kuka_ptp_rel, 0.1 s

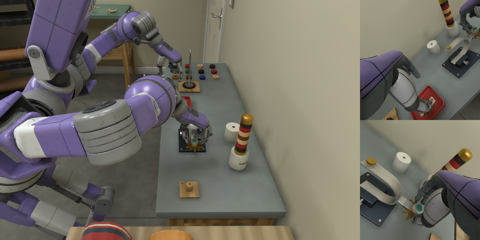R joints 152 30 -111 117 -110 69 -92, 522 -34 96, 0 -1 -100, 100 8 0, 28, tips 14 25 124, 24 69 125, 6 69 125, -10 40 66. L joints 136 76 -72 130 88 -83 41, 442 236 186, 0 0 -100, -97 25 0, 38, tips 15 -11 124, 15 -83 125, 6 -43 74, -10 -40 66. Torso joints 313. Base. Camera 450 -661 629, 3 81 -59, 100 -2 2

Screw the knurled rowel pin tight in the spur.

R: PTP_REL {A1 -0.42, A2 2.42, A3 -0.18, A4 -0.96, A5 3.92, A6 -6.41, A7 -13.27}
R: GRIP(28.6)
L: PTP_REL {A1 -0.02, A2 0.08, A3 0.00, A4 0.04, A5 0.01, A6 0.04, A7 -0.03}
L: GRIP(38.0)
